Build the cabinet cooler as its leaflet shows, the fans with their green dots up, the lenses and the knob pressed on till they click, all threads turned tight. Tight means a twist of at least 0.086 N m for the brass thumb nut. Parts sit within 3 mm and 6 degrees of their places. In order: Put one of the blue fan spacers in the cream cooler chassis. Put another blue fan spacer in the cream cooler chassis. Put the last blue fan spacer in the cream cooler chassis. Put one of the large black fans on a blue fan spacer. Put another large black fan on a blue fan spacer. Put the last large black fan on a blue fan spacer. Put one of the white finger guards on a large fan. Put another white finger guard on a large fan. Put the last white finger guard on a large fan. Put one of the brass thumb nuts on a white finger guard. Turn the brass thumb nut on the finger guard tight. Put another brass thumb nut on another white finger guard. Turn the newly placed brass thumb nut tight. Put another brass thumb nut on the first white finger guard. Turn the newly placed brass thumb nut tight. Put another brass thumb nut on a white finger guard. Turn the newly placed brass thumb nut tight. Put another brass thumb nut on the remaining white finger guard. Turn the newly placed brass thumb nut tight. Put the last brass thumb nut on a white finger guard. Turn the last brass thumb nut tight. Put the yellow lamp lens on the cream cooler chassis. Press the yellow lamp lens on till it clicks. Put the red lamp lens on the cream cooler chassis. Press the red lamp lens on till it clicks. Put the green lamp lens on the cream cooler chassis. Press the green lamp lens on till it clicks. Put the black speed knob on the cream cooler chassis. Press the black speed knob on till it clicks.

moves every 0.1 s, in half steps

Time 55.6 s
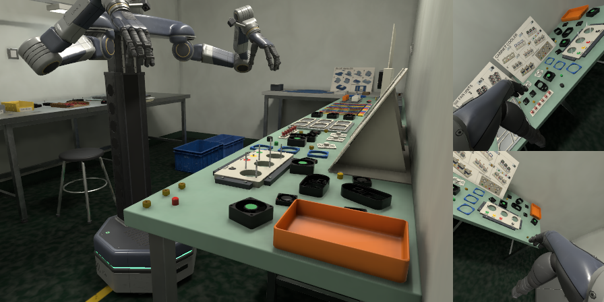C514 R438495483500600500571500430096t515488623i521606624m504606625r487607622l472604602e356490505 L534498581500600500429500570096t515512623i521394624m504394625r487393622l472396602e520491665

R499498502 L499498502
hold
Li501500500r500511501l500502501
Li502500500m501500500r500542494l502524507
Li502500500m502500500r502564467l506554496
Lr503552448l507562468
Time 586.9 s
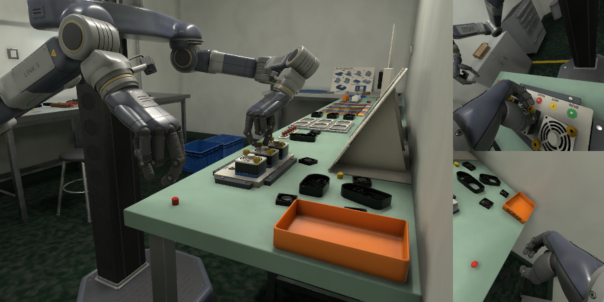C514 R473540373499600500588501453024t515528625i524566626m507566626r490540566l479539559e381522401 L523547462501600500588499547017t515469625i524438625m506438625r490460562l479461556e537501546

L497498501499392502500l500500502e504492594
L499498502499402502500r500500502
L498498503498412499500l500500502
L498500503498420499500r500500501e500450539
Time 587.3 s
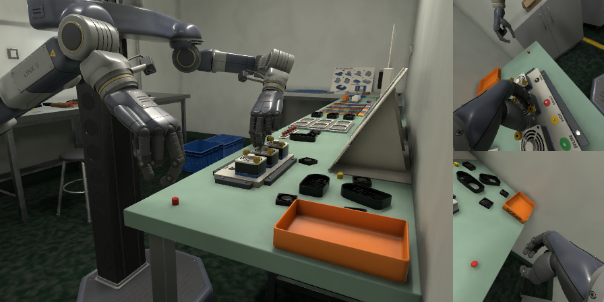C514 R472540373499600500588501453024t515528625i524566626m507566626r490540566l479539559e381522401 L523547462501600501533499594017t515469625i523437625m506438625r490460565l478461558e538497563

L498498503497426501500e499430512
L499500502499430502500m500499500l501500501
L496500502500430500500
L496500502500428500500
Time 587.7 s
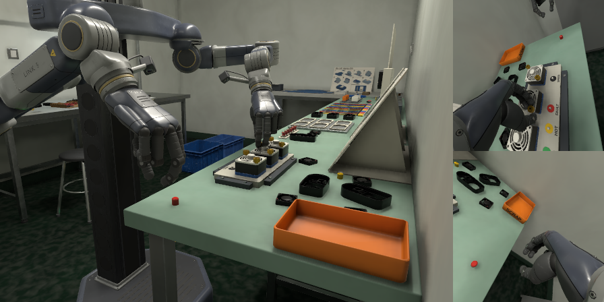C514 R473540373499600500588501453024t515528625i524566626m507566626r491540566l479539559e382522401 L523547462500600501479499598017t515469625i523437625m506438625r490460566l478461560e538484563

L497498501498426499500e503486456
L500498500498420499500e503492439
L500498500499406502500e498494414
L498500499499394502500
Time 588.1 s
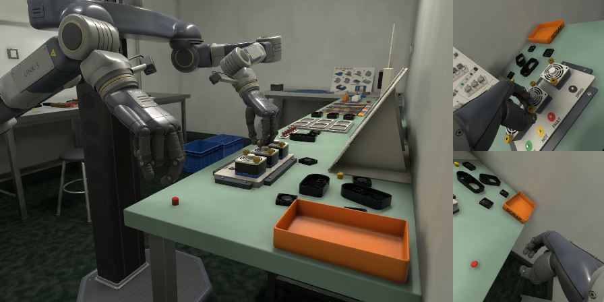C514 R473540373499600500588501453024t515528625i524566626m507566626r490540566l479539559e382522401 L522547462500600500426500567017t515469625i523437625m506437625r490460566l479461560e538482550

L498498499500390500500e482510381
L497498501501390498500
L498500503503390499500e465498394
L497502505502402501500e462470414
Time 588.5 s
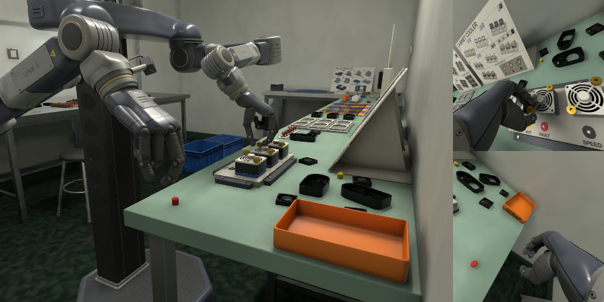C514 R473540372499600500588501453024t515528625i524566626m507566626r490540566l479539559e382522401 L522547462500600499401500490017t515469625i523437625m506437625r490460566l479461560e533484526

L498498503500444500500
hold
L499500504502498501500
Lt500494500i500504500m500504500
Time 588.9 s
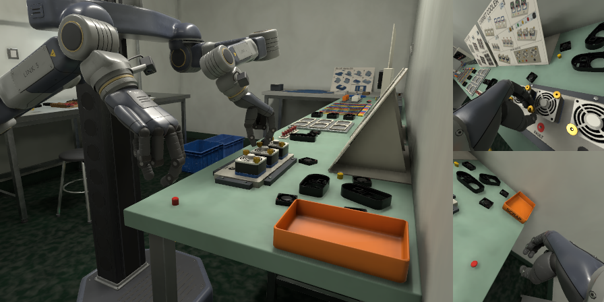C514 R473540373499600500588501453024t515528625i524566626m507566626r490540566l479539559e382522401 L522547462500600499406500466017t515469625i523437625m506437625r490460566l479461560e530481521

hold
Li500504500m500505500
Lt500498499i500499500m500501500
Lt500493497i500502499m500503498r500500499l500500499
Lt501488496i499505498m500505497r500500497l501500497
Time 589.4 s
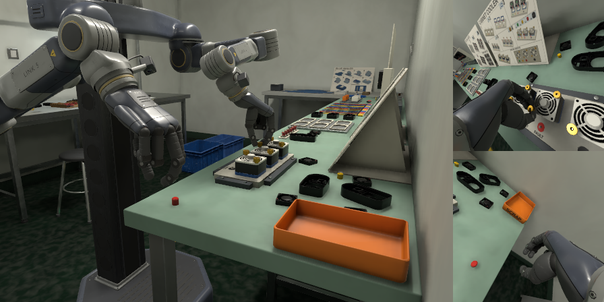C514 R473540373499600500588501453024t515528625i524566626m507566626r490540566l479539559e381522401 L522547462500600500406500466009t515465624i524440625m506440625r490460566l478461559e530481521

L499498502500514500500t501488496e498478503
L501498503500556500500r500500497e510462536
L501498503500592500500m499505498r500500497l501500497
L499498504500606500500t501488497m499506498e528478591
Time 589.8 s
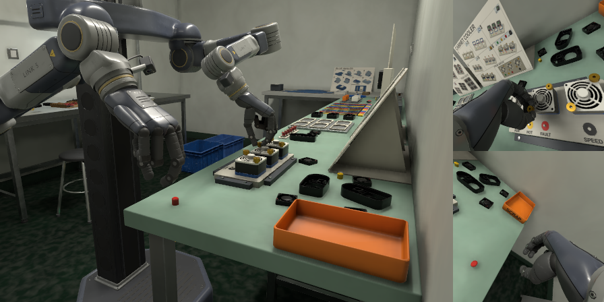C514 R472540373499600500588501453024t515528625i524566626m507566626r490540566l479539559e381522401 L522547462500600500401500514008t516464624i523441625m506441625r490460562l479461556e532476529

L501498503500608500500t501487496i499505499r500500497e524478603
L501498503500610500500r500500497l500500498
L501498503499604502500l500500498e512498607
L501498503499590502500t500487495i499505498r500499498
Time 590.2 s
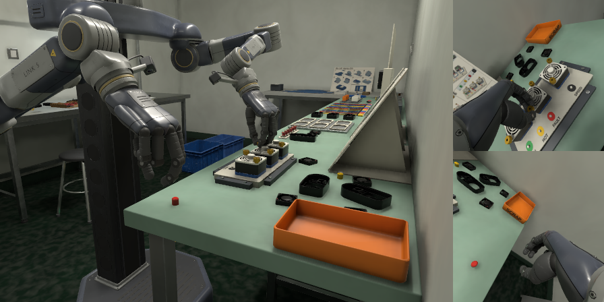C514 R473540373499600500588501453024t515528625i524566626m507566626r490540566l479539559e382522401 L522547462500600501441499581007t516464624i523441625m506441625r491461559l479461553e536473551

L501498503499576502500l500499498e498498559
L501500503499570502500
L502498501497566501500m500506497r499499499
L502498501497564501500
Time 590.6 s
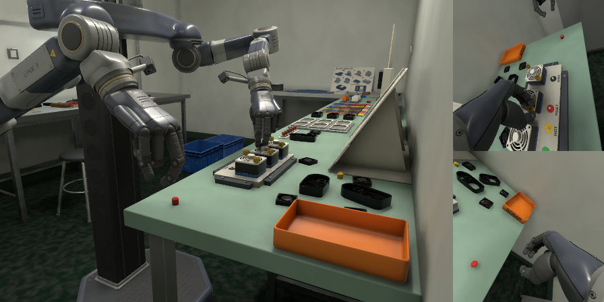C514 R472540373499600500588501453024t515528625i524566626m507566626r490540566l479539559e382522401 L523547462500600500490500600007t515464624i523441625m506441625r490459557l479460552e536474562

L502498501500564500500e507544514
L500498500500566500500m500505498r500499499l500499500
L500498500500574500500
L500498500500580500500e507566468
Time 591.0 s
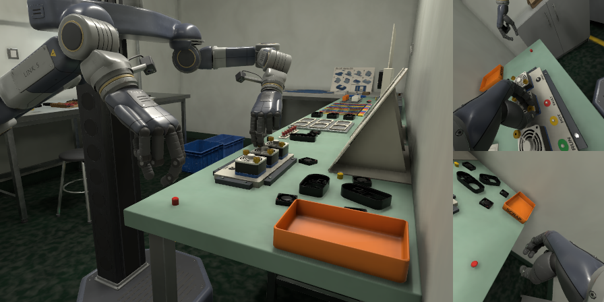C514 R473540373499600500588501453024t515528625i524566626m507566626r490540566l479539559e382522401 L523547462500600500542500591007t515464624i523441625m506442624r490458557l478459551e538488563

L500498500500590500500
L498498499500602500500t500488496r500499499l500499499e500536418
L497498501500610500500
L497498501503612499500e485504383
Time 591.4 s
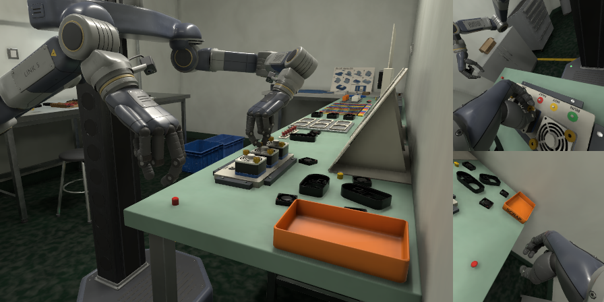C514 R473540373499600500588501453024t515528625i524566626m507566626r490540566l479539559e381522401 L523547462500600499593500536007t515463624i523441625m506442625r490457556l478458550e538496547

L497498501503610499500
L497496501503608499500e466482383
L496496502503574499500
L496496502503530499500
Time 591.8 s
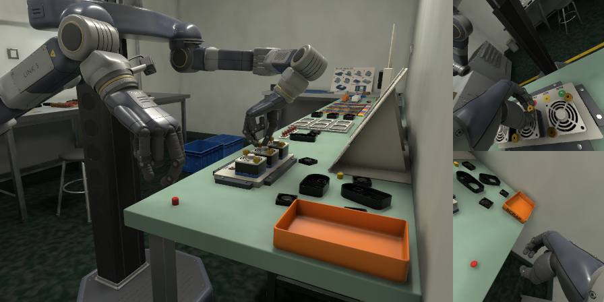C514 R473540372499600500588501453024t515528625i524566626m507566626r490540566l479539559e381522401 L523547462500600499597500474007t515464624i523441625m506442624r490457556l478458550e533494526

hold
hold
L496496502501500498500t500490496m500503498
Lt500496499i500502500m500501500
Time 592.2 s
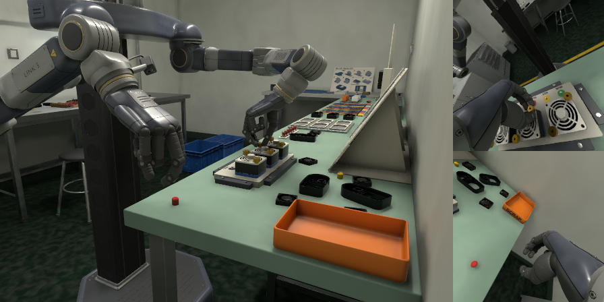C514 R473540372499600500588501453024t515528625i524566626m507566626r490540566l479539559e381522401 L523547462500600500596500473008t515464624i523441625m506442624r490457556l478458550e532493524

Lt500501500i500499500m500499500
Lt500502500i500498500m500498500
Lt500502500i500497500m500497500
hold
L499500504500498500500i500499500m500499500
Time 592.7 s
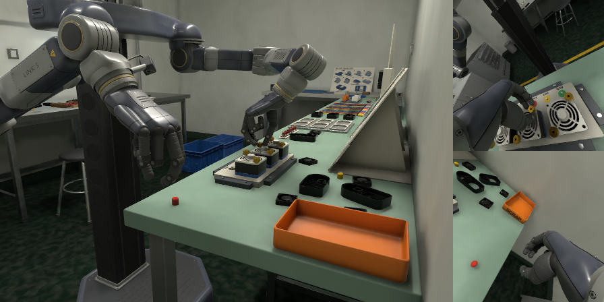C514 R472540372499600500588501453024t515528625i524566626m507566626r490540566l479539559e381522401 L523547462500600500596500473014t515467624i524438625m506439625r490457556l478458550e532493524

L499500504500462500500i500501500
L499500504500418500500e527512581
L501500506498396499500
L500500507498390499500e522506614
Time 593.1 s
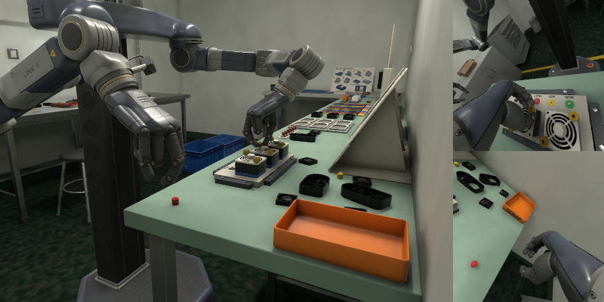C514 R473540372499600500588501453024t515528625i524566626m507566626r490540566l479539559e381522401 L523547462501600500597499523013t515467624i524439625m506439624r490457556l478458550e537495539

L498498503499390502500t500501500r500501502l500501501e512494610
L498498503497390501500i500499500m500499500r500503503
L498498503497400501500r500502506l500501504e500462575
L499498502497414501500t500501500m501499501l501502506e495426550
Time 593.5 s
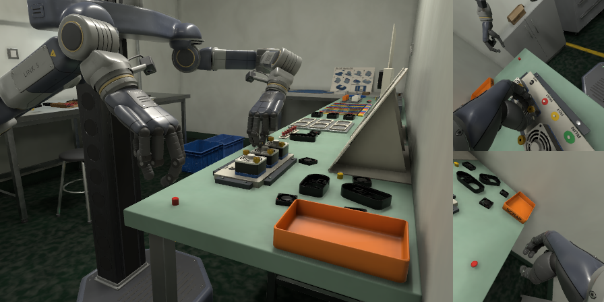C514 R473540373499600500588501453024t515528625i524566626m507566626r490540566l479539559e381522402 L523547462500600501551499586015t515468624i524438625m506438624r490460559l478459552e538491560

L499500502498422499500i500499500m501499501
L498500503500430500500t500501500r500500502l500500503e486408503
L499498502497438501500r500500503l501500503
L499500502499444502500e482430476
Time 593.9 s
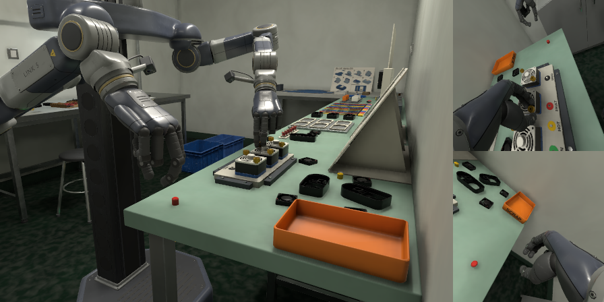C514 R472540373499600500588501453024t515528625i524566626m507566626r491540566l479539559e382522401 L523547462501600500499500600016t515469624i524438625m507438625r490460564l478460557e535470561

L498500503500444500500m500498500e491464474
L496500502500440500500l501500501
L497498501499436502500
L500498500498434499500
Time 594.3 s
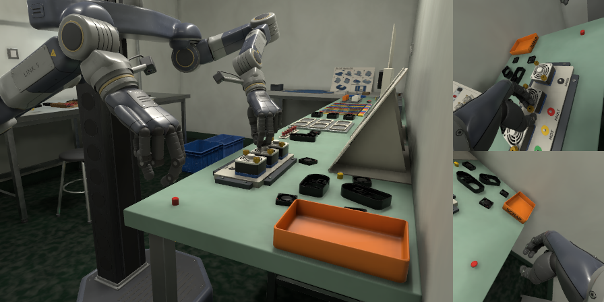C514 R473540373499600500588501453024t515528625i524566626m507566626r490540566l479539559e382522401 L522548462500600501456499590017t515469624i524437625m507437625r490460566l479461559e534465555

L500498500498420499500m500501500e496500435
L497498501500402500500
L498498499500392500500e484508392
L498498499500390500500
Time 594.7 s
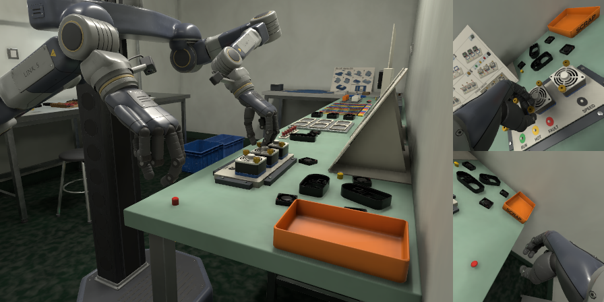C514 R473540373499600500588501453024t515528625i524566626m507566626r490540566l479539559e382522401 L522547462500600500413500550016t515469624i524437625m507437625r490460566l479461559e532466537

L499500502500390500500e474522400
L498500503500392500500
L495500504502424501500
L495500504502468501500e489510473
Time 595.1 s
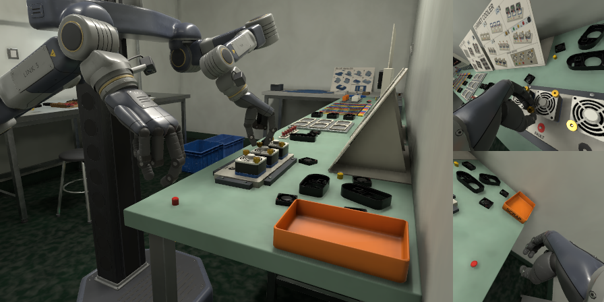C514 R472540372499600500588501453024t515528625i524566626m507566626r490540566l479539559e382522401 L522547462501600499405500469016t515469624i524437625m507437625r490460566l479461559e527471520

L498500503502492501500
Lt500499500i500501500m500501500
Lt500496500i500504500m500505500
hold
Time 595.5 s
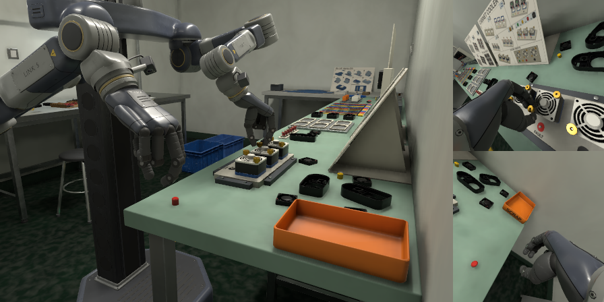C514 R473540373499600500588501453024t515528625i524566626m507566626r490540566l479539559e382522401 L522547462500600500406500466014t515468624i524439625m507439625r490460566l479461559e527471519

Lt500496500i500505500m500505500
Lt499500500i500501500m500501500
Lt500495498i499502499m499503498
Lt501489496i499505498m499506497r500500497l500500497
Ll501500497
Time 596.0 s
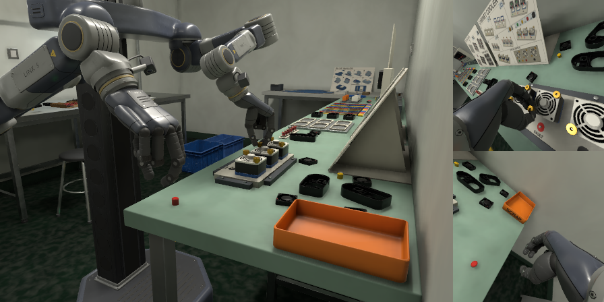C514 R473540372499600500588501453024t515528625i524566626m507566626r490540566l479539559e381522401 L522547462500600500406500466008t515464623i524441625m506441625r490460564l479461558e527471519

L498500503500502500500t501493498m500505498
L501498503500534500500r500500497l501499498
L501498503500578500500l500500498e517476553
L499498504498602499500t500493498i499504499r500500497l500500498
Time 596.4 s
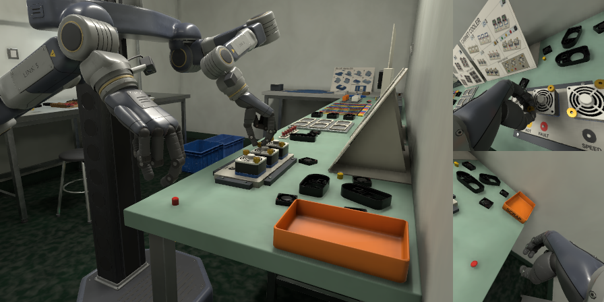C514 R472540372499600500588501453024t515528625i524566626m507566626r490540566l479539559e381522401 L522547462500600500400500504007t516465624i524442625m506441625r491460561l479460555e529469525

L499498504498608499500i499502499r500500497l500500498e526476597
L501500503500608500500t499491497i499503499l500499498
L501500503500608500500t499489497i499505498m500505498r499499498l500499498e516492605
L501498503499596502500t499488496r499499498l500499498
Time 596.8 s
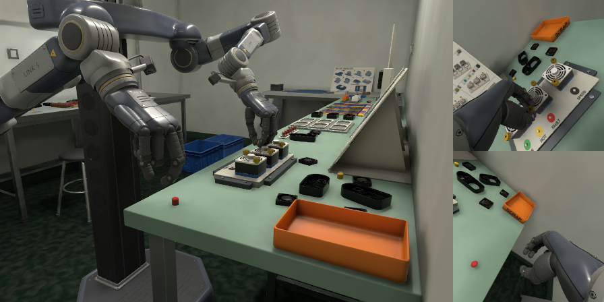C514 R473540373499600500588501453024t515528625i524566626m507566626r490540566l479539559e382522401 L522547462501600501435500576007t516464624i524442625m506442625r490460558l479459553e533465547

L501498503499578502500e502498564
L501500503499566502500t499489496r500499499l500499499
L501500503500562500500l500499499
L500498500500558500500
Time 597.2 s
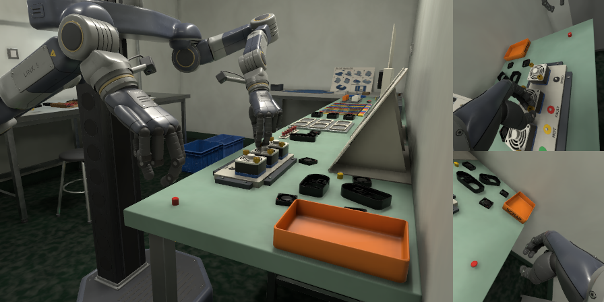C514 R472540372499600500588501453024t515528625i524566626m507566626r490540566l479539559e381522401 L522547462500600501480499598006t516464623i524442625m506442625r490459557l478458551e534465558

L500498500498556499500t498490496r500498499
L502498501498558499500
L502498501500562500500
L500498500500570500500
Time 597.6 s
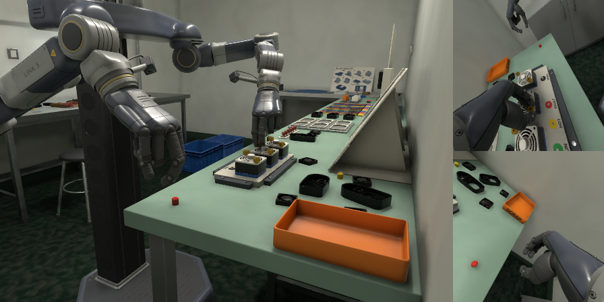C514 R473540373499600500588501453024t515528625i524566626m507566626r490540566l479539559e381522401 L523547462500600500525500597007t516464623i524442625m506443625r490457556l478458551e537479563

L499498502500576500500
L500500500500588500500e505564453
L500500500500602500500
L500498500503608499500e495526400
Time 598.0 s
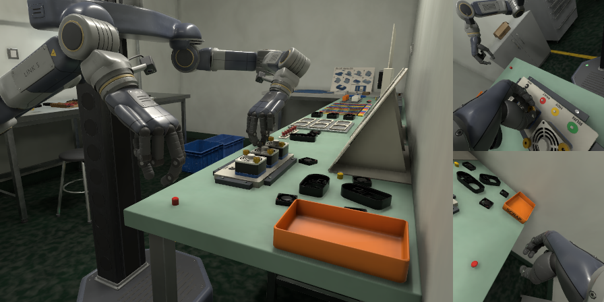C514 R473540373499600500588501453024t515528625i524566626m507566626r490540566l479539559e381522401 L523547462500600499581500558006t516464623i524442625m506443625r490457556l478458551e538494554

L499498502503610499500e488504383
L497498501501612498500
L497498501501610498500e468488379
L497498501503582499500t497490497
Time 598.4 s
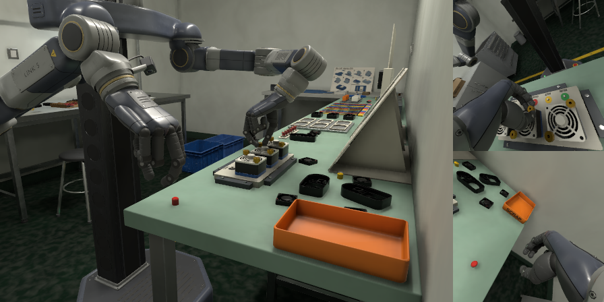C514 R473540373499600500588501453024t515528625i524566626m507566626r490540566l479539559e381522402 L523548462500600499598500482007t516464623i524442625m506443625r490457556l478458551e534494530

L498496503503538499500
hold
L498498503
Lt497492498i499504499m500503499
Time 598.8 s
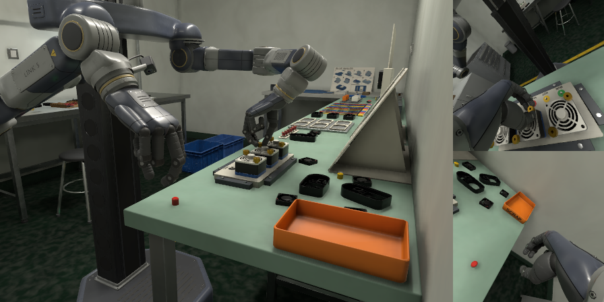C514 R473540373499600500588501453024t515528625i524566626m507566626r490540566l479539559e381522401 L523547462500600499596500473007t515464624i524442625m506443625r490457556l478458551e532493525

Lt499496499i500502500m500501500
Lt501500500i500499500m500499500
Lt500501500i500498500m500499500
Lt500502500i500497500m500498500
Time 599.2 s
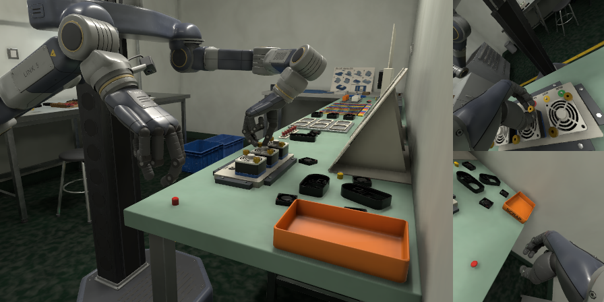C514 R472540372499600500588501453024t515528625i524566626m507566626r490540566l479539559e381522401 L523547462500600500596500473010t516466624i524440625m506441625r490457556l478458551e532493524

Li500498500m500498500
hold
hold
hold
L499500504500472500500
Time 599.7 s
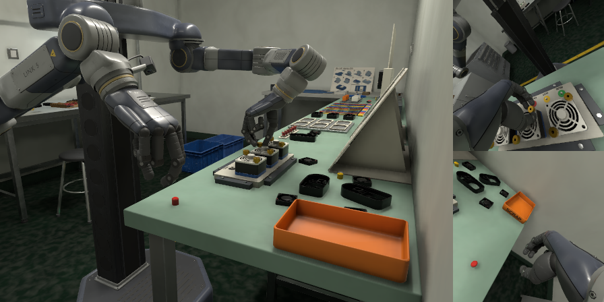C514 R472540372499600500588501453024t515528625i524566626m507566626r490540566l479539559e381522401 L523547462500600500597500475013t516467624i524439625m506440625r490457556l478458551e532493524

L499500504500426500500e525506573
L501498506498398499500
L499498504498390499500e523506615
L498498503497390501500m500499500r500501501l500500501
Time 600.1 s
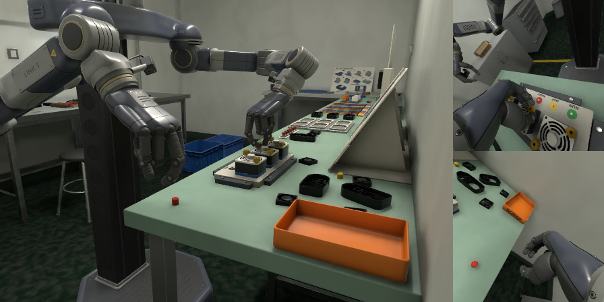C514 R473540373499600500588501453024t515528625i524566626m507566626r490540566l479539559e381522401 L523548462501600501587499549013t515467624i524439625m506439625r490457556l478458551e538495544

L498498503497390501500l500501501e506478598
L499498502497398501500t500501500i500499500m500498500r500501502
L499498502497412501500r500501506l500501503e495432554
L498498503498420499500r500501505l501502506
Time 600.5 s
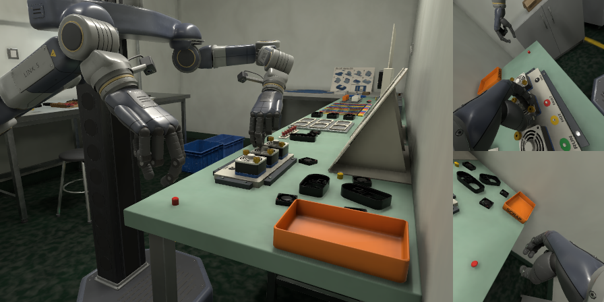C514 R472540373499600500588501453024t515528625i524566626m507566626r491540566l479539559e381522401 L523547462501600500532499595015t515468624i524438625m506438625r490459560l477459553e538485561

L498498503500430500500t500501500i500499500r500501503e486406500
L499500502499438502500r500501504l501501504
L499500502499444502500l501500503e482432476
L498500503500446500500e490468479
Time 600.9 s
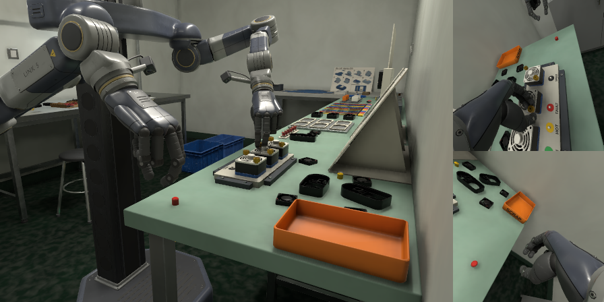C514 R472540372499600500588501453024t515528625i524566626m507566626r491540566l479539559e382522401 L523547462500600501487499599016t515469624i524437625m506438625r490460565l478461558e534466560

L497500501500440500500m500498501e501496481
L497498501498434499500m500499500
L500498500498432499500
L500498500498420499500
